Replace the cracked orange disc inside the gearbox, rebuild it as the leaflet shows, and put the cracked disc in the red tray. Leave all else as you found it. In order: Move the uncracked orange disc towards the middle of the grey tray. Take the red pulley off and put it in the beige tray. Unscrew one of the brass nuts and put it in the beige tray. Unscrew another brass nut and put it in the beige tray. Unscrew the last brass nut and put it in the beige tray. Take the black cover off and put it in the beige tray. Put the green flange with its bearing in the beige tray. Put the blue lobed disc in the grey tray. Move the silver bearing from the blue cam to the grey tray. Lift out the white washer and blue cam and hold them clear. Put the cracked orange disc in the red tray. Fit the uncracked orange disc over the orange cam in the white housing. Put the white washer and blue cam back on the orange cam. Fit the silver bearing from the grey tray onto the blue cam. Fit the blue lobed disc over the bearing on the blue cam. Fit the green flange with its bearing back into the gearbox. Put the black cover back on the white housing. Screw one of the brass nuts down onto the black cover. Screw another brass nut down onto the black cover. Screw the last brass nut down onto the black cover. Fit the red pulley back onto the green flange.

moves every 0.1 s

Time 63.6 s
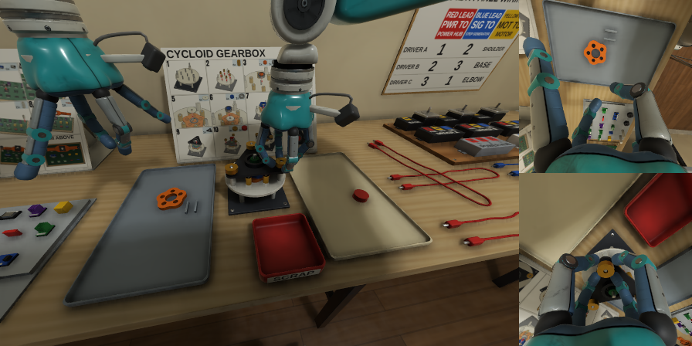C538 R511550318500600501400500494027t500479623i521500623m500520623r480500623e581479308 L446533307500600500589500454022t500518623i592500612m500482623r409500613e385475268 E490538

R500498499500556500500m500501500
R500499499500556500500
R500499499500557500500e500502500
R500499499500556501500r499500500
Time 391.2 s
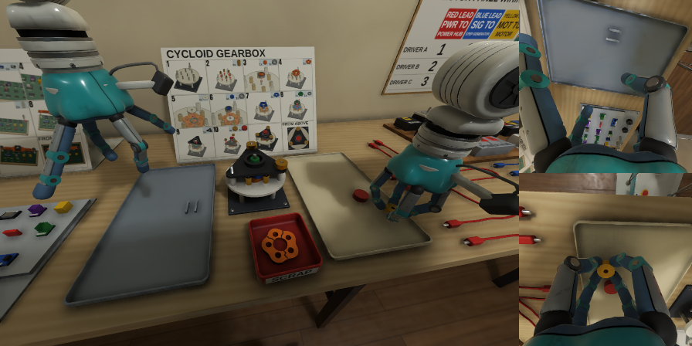C538 R562565302500600500418500557019t500484623i517500623m500517622r484500623e626479286 L446541307499600500591501459062t500537623i596500608m500462623r405500610e386481268 E490538

R500490499
hold
hold
hold
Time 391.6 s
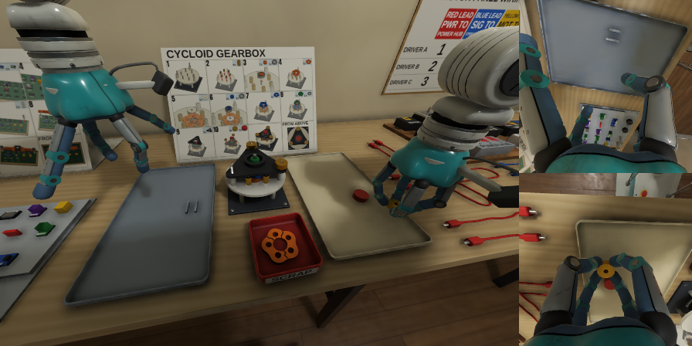C538 R562563302500600500417500556019t500484623i517500623m500517622r484500623e626477285 L446541307499600500591501459062t500537623i596500608m500462623r405500610e386481268 E490538

R491493501500492500500e491497508
R480487503500483500500e485494515
R471482505501476500500
R465478505500470500500i480501489m500483491r521501488
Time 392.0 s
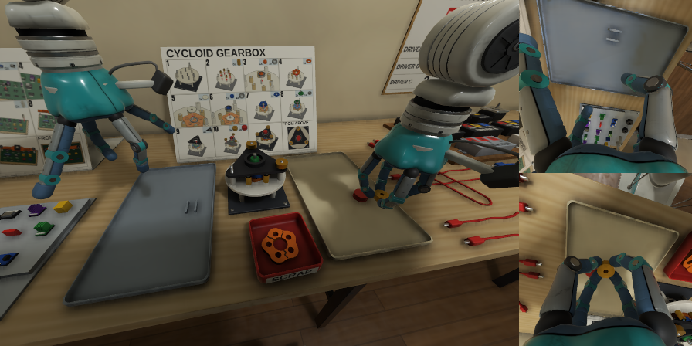C538 R552557304500600501405499531019t500484623i517500623m500517622r484500623e620475291 L446540307499600500591501459062t500537623i596500608m500462623r405500610e386481268 E490538

R461475505500466499500i480501489r521501488
R458474506500463499500i480501489r521501488
R456474507500460500500i480501489r521501488
R455477507500458500500i480502489r521502488
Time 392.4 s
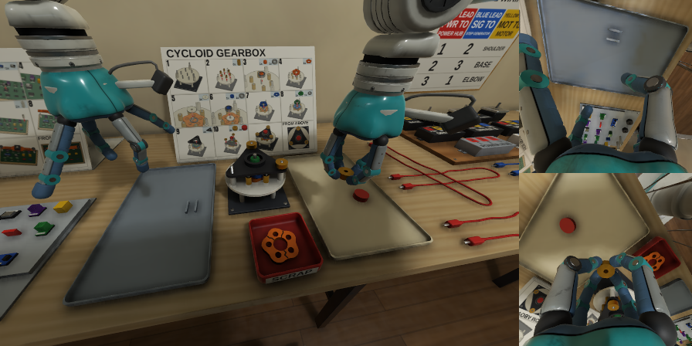C538 R533546307500600500404500474019t500484623i517500623m500517622r484500623e605472301 L446540307499600500591501459062t500537623i596500608m500462623r405500610e386480268 E490538

R455482507501455500500i480502489r521502488
R455486507501451500500i480502489r521502488e456492515
R455491507500449500500i480502489r521502488
R457495507500449500500i480502489r521502488
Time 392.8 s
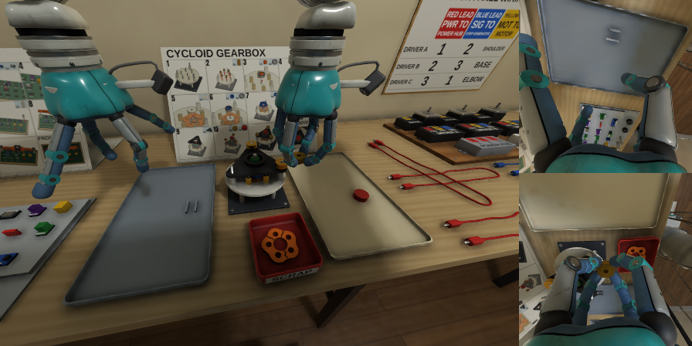C538 R516542310500600500439501421019t500484623i517500623m500517622r484500623e586469308 L446540307499600500591501459062t500537623i596500608m500462623r405500610e386481268 E490538

R459498506500449501500i480502489r521502488
R460498506500449501500i480502489r521502488
R461498507501449500500i480502489r521502488e461500501
R462499506501451500500i480502489r521502488
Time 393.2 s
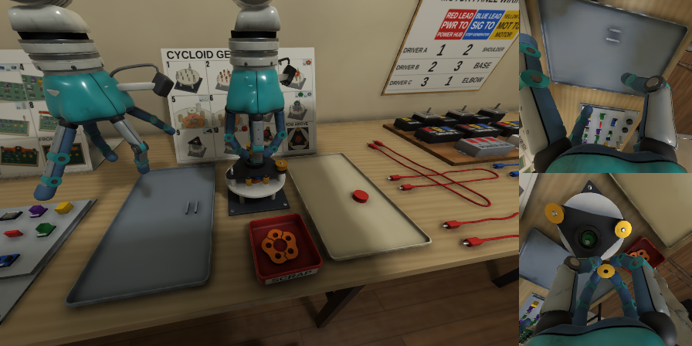C538 R495543313500600500520500402019t500484623i517500623m500517622r484500623e569472309 L446541307499600501591501459062t500537623i596500608m500462623r405500610e386482268 E490538

R466499505501457500500i480502490r521502489
R474500504501466500500i480502490r521502489
R485498502500480501500i480502490m500484492r521502489
Ri480503489r521503488
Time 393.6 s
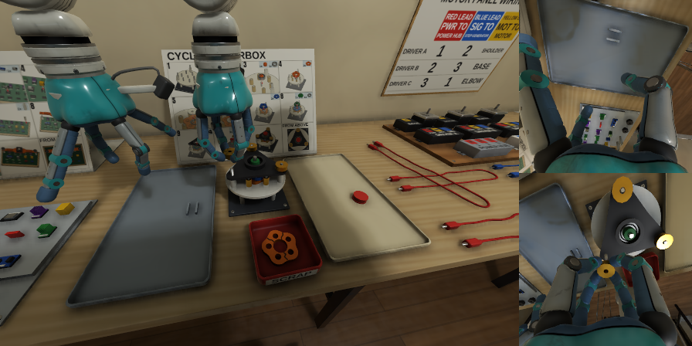C538 R486543314500600500558500419019t500484623i517500623m500517622r485500623e557473308 L446542307499600500591501459062t500537623i596500608m500462623r405500610e386481268 E490538

Ri480503489r521503488
R501499499501500500500i480503489r521503488
Ri480503489r521503488
Ri480503489r521503488
R500498499i480503489r521503488
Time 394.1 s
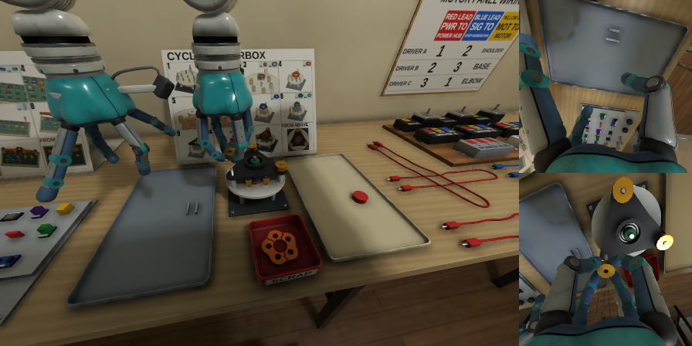C538 R486543314500600501558501419019t500484623i517500623m500517622r485500623e557473308 L446542307499600500591501459062t500537623i596500608m500462623r405500610e386481268 E490538

Ri480503489r521503488
Ri480503489r521503488
Ri480503489r521503488
R500499499500499500500i480503489r521503488
R500500499500493500500i480503489r521503488
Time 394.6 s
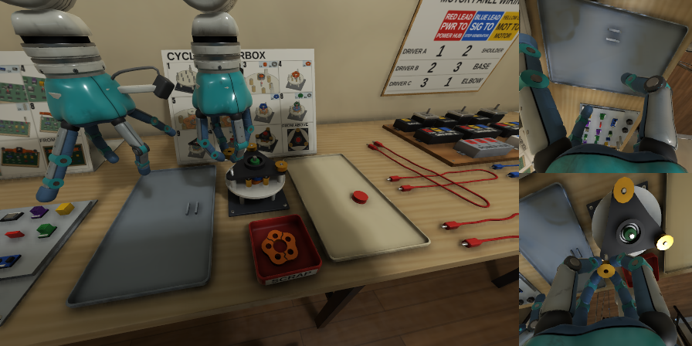C538 R486543314500600501559501419019t500484623i517500623m500517622r485500623e557473308 L446542307499600500591501459062t500537623i596500608m500462623r405500610e386481268 E490538

R500502499500486500500i480503489r521503488
R500502499500483500500i480503489r521503488
R501502498500482500500i480503489r521503488
R501502498500482500500i480504489r521503488
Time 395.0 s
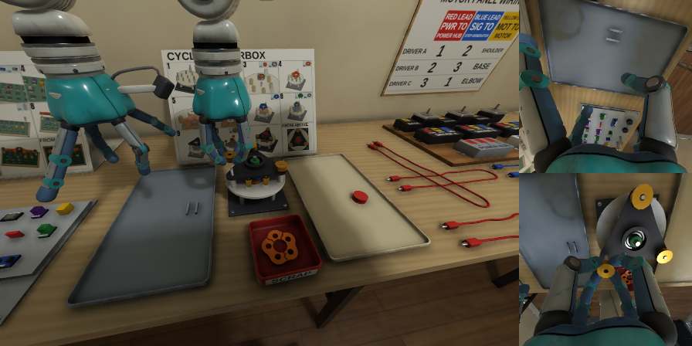C538 R486545314500600500579500438019t500484623i517500623m500517622r485500623e557474308 L446542307499600500591501459062t500537623i596500608m500462623r405500610e386481268 E490538

R500502498500483500500i480504489r521504488
R500502499500483500500i480504489r521504488
R500502499500482500500i480504489r521504488
R500503498500482500500i479504488r521504487
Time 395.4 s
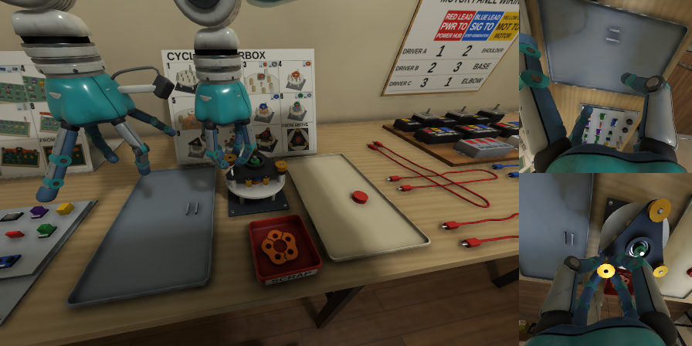C538 R486546314500600500591500458019t500484623i517500623m500517622r485500623e557475308 L446542307499600500591501459062t500537623i596500608m500462623r405500610e386481268 E490538

R500503498501483500500i479504488r521504487
R500502499501487500500i479504488r521504488
R500502499500492500500i480504489r521504488
R500503499i480504489r521504488e498498500
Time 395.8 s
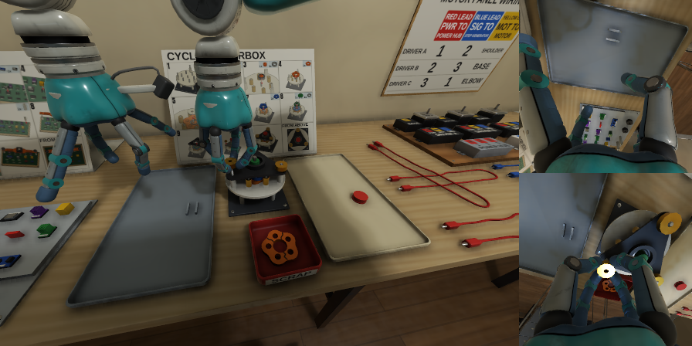C538 R486548314500600500597500477019t500484623i517500623m500517622r485500623e557477308 L446542307499600500591501459062t500537623i596500608m500462623r405500610e386481268 E490538

R500502499500499500500i480504489r521504488e497499500
R500500499i480504488r521504488
Ri480504488m500483492r521504488
Ri480504489r521504488
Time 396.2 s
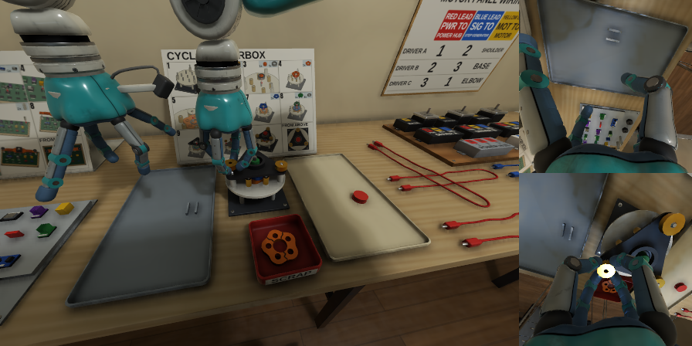C538 R486549314500600500598500478019t500484623i517500623m500517623r485500623e557476308 L446542307499600500591501459062t500537623i596500608m500462623r405500610e386481268 E490538

Ri480504489r521504488
Ri480504489m500483491r521504488
Ri480504489r521504488
R500499499i480504489r521504488
R500502499i480504489r521504488
R500505499i480504489r521504488
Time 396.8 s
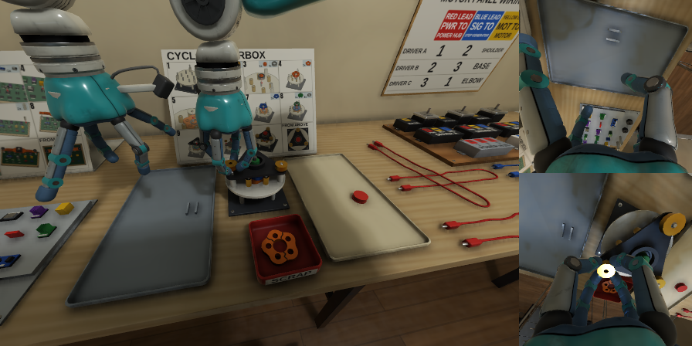C538 R486549314500600501597500478019t500484623i517500623m500517623r485500623e556477308 L446542307499600500591501459062t500537623i596500608m500462623r405500610e386481268 E490538

R500505500i480504489r521504488
R500503500i480505489r521505488
R500501499i480505489r521505488
Rt500512494i480505489r521505488
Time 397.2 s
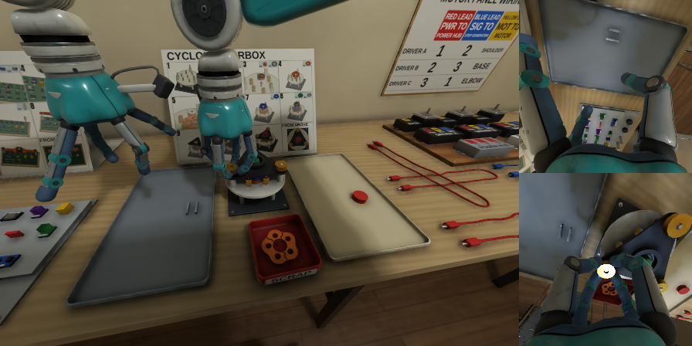C538 R486551314500600501598500478019t500484623i517500623m500517623r485500623e556478308 L446542307499600500591501459062t500537623i596500608m500462623r405500610e386481268 E490538

Ri480505489r521505488
Ri480505489m500483492r521505488
R500500500500504500500i480505489r521505488
R500500500500523500500i480505489r521505488
R500500500500543500500i480505489m500482491r521505488
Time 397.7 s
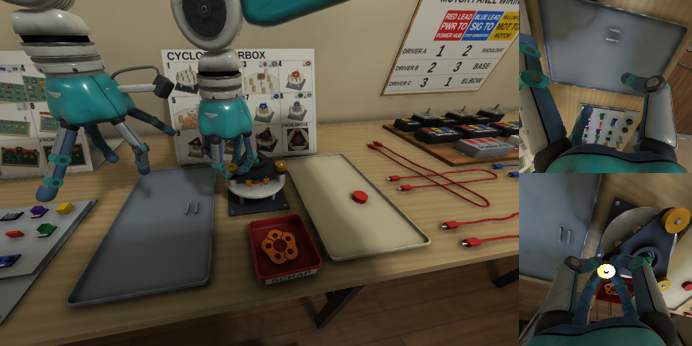C538 R486551314500600500596500471019t500484623i517500623m500517623r485500623e556478308 L446542307499600500591501459062t500537623i596500608m500462623r405500610e386481268 E490538

R500500501500553500500i480505489r521505488
R501500501500555500500i480505489r521505488e500501500
R501500501500556500500i480505489m500483492r521505488
R502500501500556500500i479505489m500482491r521505488
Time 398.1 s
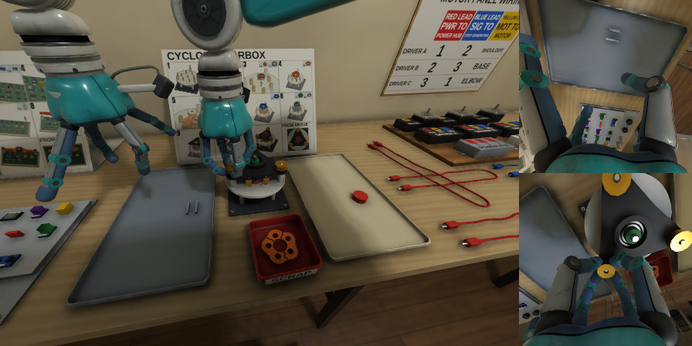C538 R486551314500600500548500412019t500484623i517500623m500517623r485500623e556479308 L446542307499600500591501459062t500537623i596500608m500462623r405500610e386481268 E490538

R502500501500555500500i480505489m500483491r521505488
R502500500501555500500i479505489m500482491r521505488
R503500500501555500500i480505489m500483492r521505488
R503500500500556500500i480505489m500482491r521505488e502502500
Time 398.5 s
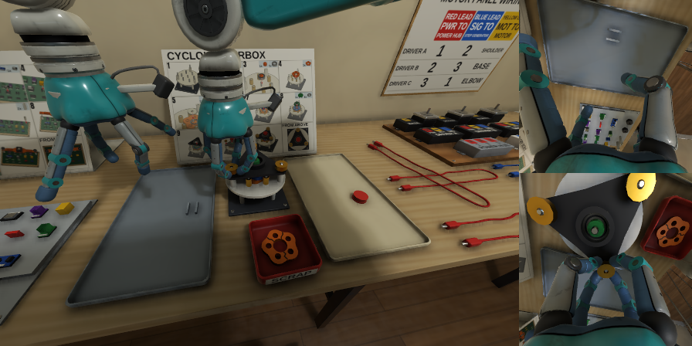C538 R486551314500600501468501405019t500485623i517500623m500517623r485500623e558481308 L446541307499600500591501459062t500537623i596500608m500462623r405500610e386481268 E490538

R503500500500556500500i480505488m500483491r521505487
R503500499500555500500t500511494i480506488r521506487
R503500499500555500500i480506489m500484492r521506487
R503500499500555500500i480506489r521506487
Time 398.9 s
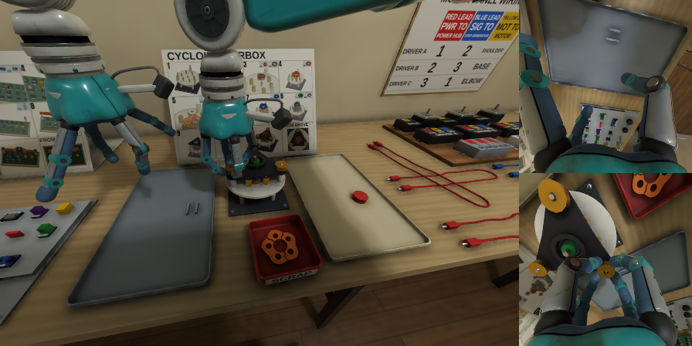C538 R487552314500600501405500470019t500485622i516500622m500517623r484500623e558483307 L446542307499600500591501459062t500537623i596500608m500462623r405500610e386481268 E490538

R503500498500554500500i480506489m500483491r521506487e501502500
R502500498499555500500i480506489r521506488
R502500498499555500500i480506489r521506488
R502500497500555500500i480506489r521506488
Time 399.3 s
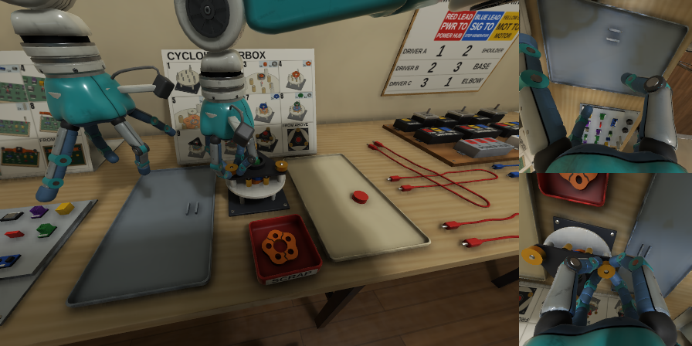C538 R487552314500600500413499549019t500485622i517500622m500517623r484500623e559484307 L446542307499600500591501459062t500537623i596500608m500462623r405500610e386481268 E490538

R501500497500555500500i480506489m500483492r521506488
R501500497500555500500i480506489r521506488
R501500497500555500500i480506489m500482491r521506488e500505499
R500500497499555500500t500510495i480506489r521506488
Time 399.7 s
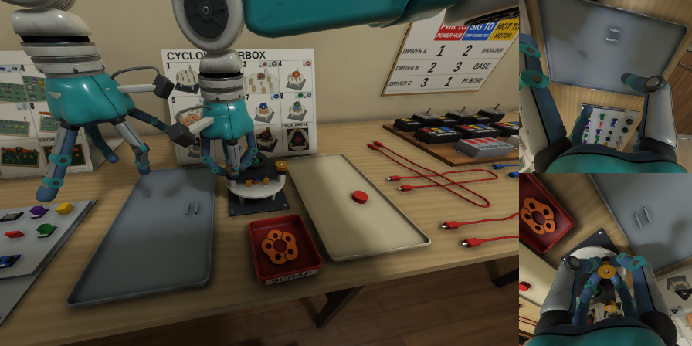C538 R487552313500600501478499598019t500485622i517500623m500517623r485500623e559487307 L446542307499600500591501459062t500537623i596500608m500462623r405500610e386481268 E490538

R500499498499554501500i480506489r521506488
R500500498500555501500i480507489r521506488
R499500498500555500500i480507489r521506488
R499500498500555500500i480507489r521506488e498507498
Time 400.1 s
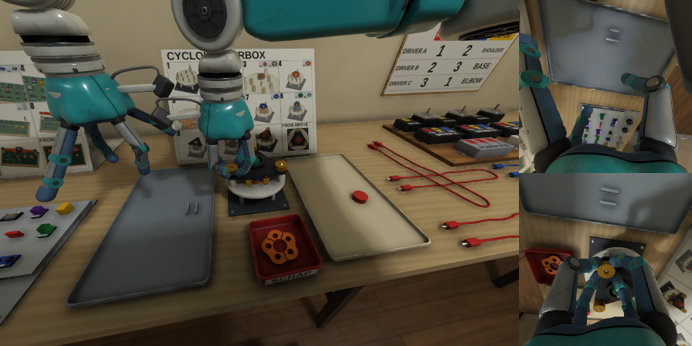C538 R486552313500600501556499583019t500485622i517500623m500517623r484500623e559490306 L446542307499600500591501459062t500537623i596500608m500462623r405500610e386481268 E490538

R499499499500555501500i480507489r521506488
R499499499500551501500i480507489r521506488
R499499499500532501500i480507489r521506488
R499500499500511500500i480507489r521506488
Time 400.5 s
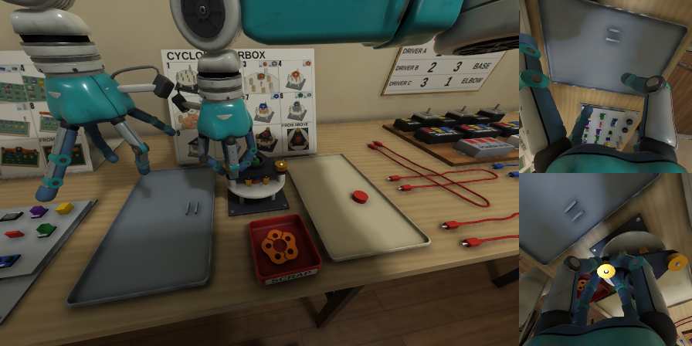C538 R486552313500600501596500528019t500485622i517500623m500517623r484500623e559493305 L446542307499600500591501459062t500537623i596500608m500462623r405500610e386481268 E490538

Ri480507489r521506488
R499499499500500500500i480507489m500483491r521506488
Rt500508496i484505492m500487494r516505491
R499499499500498500500t500503499i494502498m500495498r506502498
R499499499500493500500t500499500i501500500m500501500r499500500
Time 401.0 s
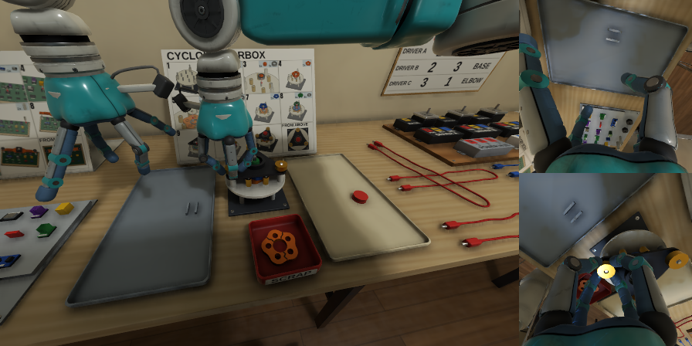C538 R486552313500600501596500527020t500484623i517500623m500518623r484500623e558493305 L446542307499600500591501459062t500537623i596500608m500462623r405500610e386481268 E490538

R499500499500475500500t500498500i502500500m500502500r498500500
R500500499500455500500t500497500i503500500m500503500r497500500e500491502
R501499500500445500500
R501498500500442500500i501500500
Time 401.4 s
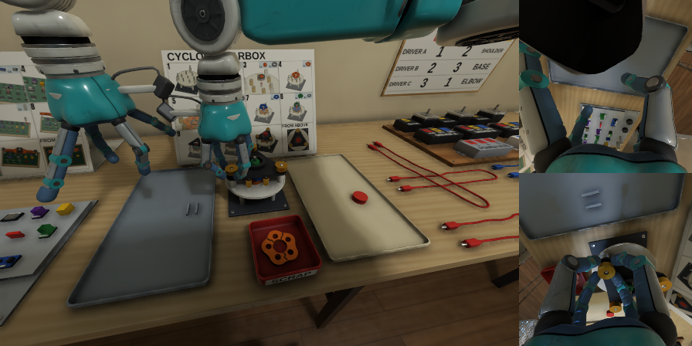C538 R486552313500600501574500568026t500482623i520500623m500521623r481500623e558491306 L446542307499600500591501459062t500537623i596500608m500462623r405500610e386481268 E490538

R500499499500441500500m500499500
R500498499500442500500t500499500m500499500r499500500e500492502
R501498499500442499500
R501498499500442499500t500499500m500501500
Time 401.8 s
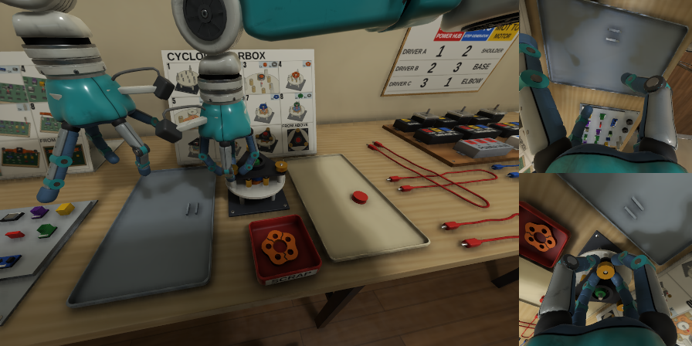C538 R486552313500600500495500600027t500480623i520500623m500520623r480500623e558488306 L446542307499600500591501459062t500537623i596500608m500462623r405500610e386481268 E490538

R500499499500441500500t500499500i501500500m500501500r499500500e498491502
R500499500500442500500
R500498500501442500500
R501499499500441500500
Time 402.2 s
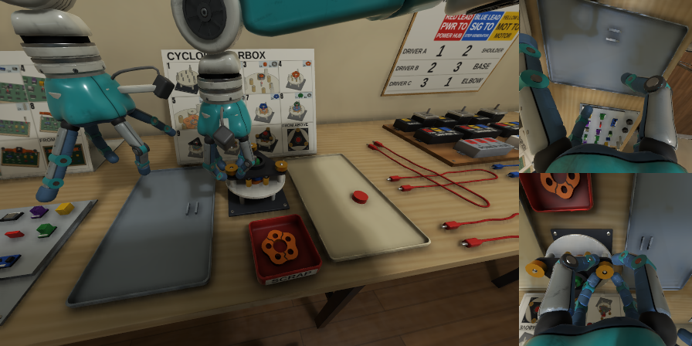C538 R486552314500600501413499550028t500479623i521500623m500521623r479500623e558484307 L446542307499600500591501459062t500537623i596500608m500462623r405500610e386481268 E490538

R501499499500441499500
R500499499500441499500e497492501
R500498499500441500500
R501498500500442500500
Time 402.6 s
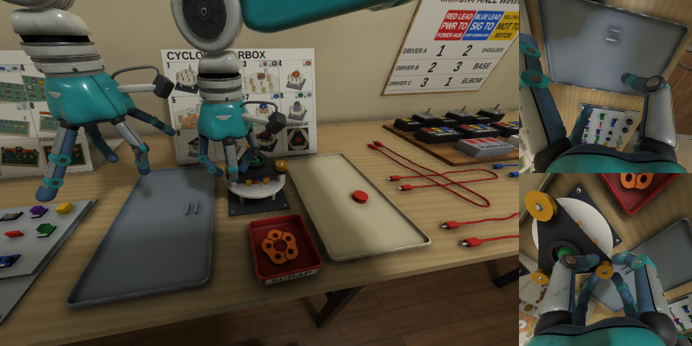C538 R486552314500600500407500464029t500479623i521500623m500521623r479500623e557482307 L446542307499600500591501459062t500537623i596500608m500462623r405500610e386481268 E490538

R501498499500442500500
R500499499501442500500
R500499499501442500500e499495500
R500498499500442500500
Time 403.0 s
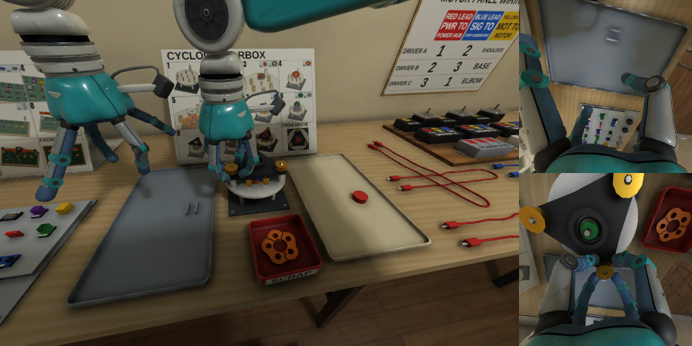C538 R486552314500600501468500405029t500479623i521500623m500521623r479500623e557481307 L446542307499600500591501459062t500537623i596500608m500462623r405500610e386481268 E490538

R500498499500441499500
R501500499500441499500
R501499500500442500500e499495501
R501498500500442500500
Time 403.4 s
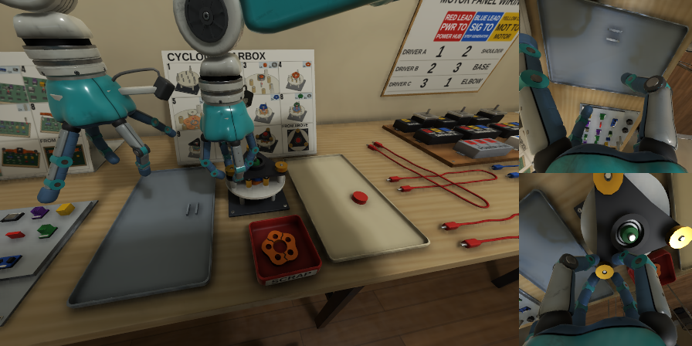C538 R487553314500600500543500410029t500479623i521500623m500521623r479500623e557479308 L446542307499600500591501459062t500537623i596500608m500462623r405500610e386482268 E490538

R500498499500441500500
R500499498500445500500
R500499499500466500500
hold
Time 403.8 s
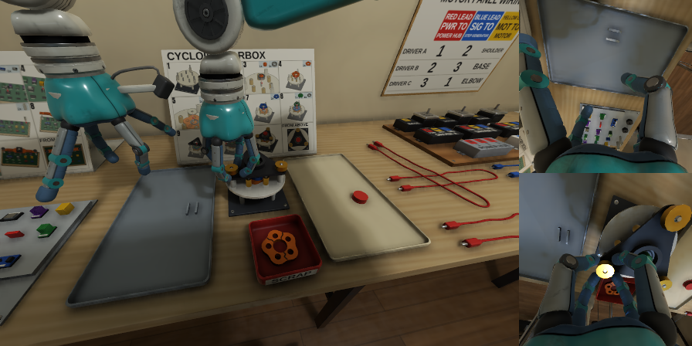C538 R487552314500600500596500473029t500479623i521500623m500521623r479500623e557479308 L446542307499600500591501459062t500537623i596500608m500462623r405500610e386481268 E490538

hold
hold
R500499499500501500500t500504500i495500500m500495500r505500500
R500499499500506500500
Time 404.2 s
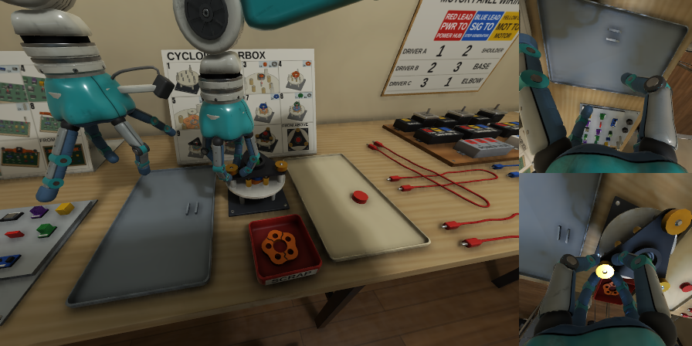C538 R486552314500600500596500472025t500481623i519500623m500519623r481500623e557479308 L446542307499600500591501459062t500537623i596500608m500462623r405500610e386481268 E490538

R500498499500525500500t500504500i495500500m500495500r505500500e500498500
R501498499501545500500t500499500i499500500m500495500r501500500
R501499499501555500500t500503499i495500498m500495498r505500498
R501499499500558501500t500509496i488500494m500489494r513500493
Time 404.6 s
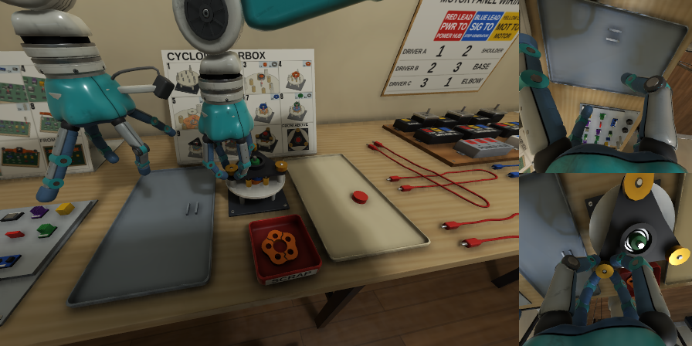C538 R487552314500600501558500418021t500481623i517500623m500516623r482500624e557479308 L446542307499600500591501459062t500537623i596500608m500462623r405500610e386481268 E490538

R500499500500558501500t500514493i481500490m500483490r520500489e501502500
R500499500500559500500i484500492m500485492r518500491
R500498500500559500500t500513493i483500491m500484491r520500489
R501498500500558500500t500513493i482500490m500482490
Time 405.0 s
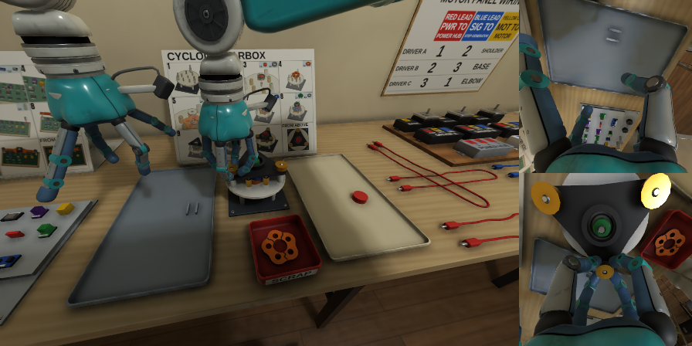C538 R486552314500600500473500404019t500483623i516500623m500516623r483500623e557480308 L446542307499600500591501459062t500537623i596500608m500462623r405500610e386481268 E490538

R501498500500558500500e501502500
R501498500500558500500
R501498500500559500500
R501498500500559500500
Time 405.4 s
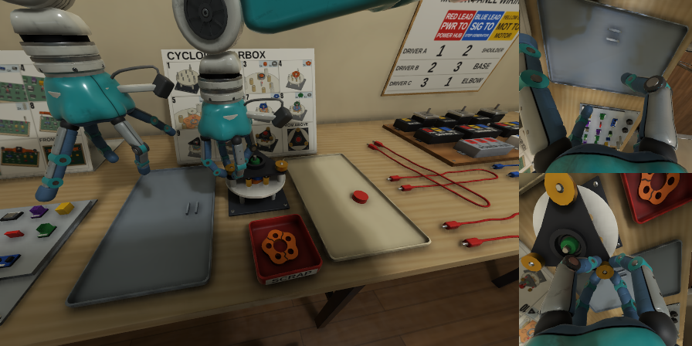C538 R486552314500600500414500449019t500483622i516500622m500516623r483500623e558482307 L446542307499600500591501459062t500537623i596500608m500462623r405500610e386481268 E490538

R501498500500559500500
R502498499500559500500e501501500
R502498499501559500500
R502498499500559500500
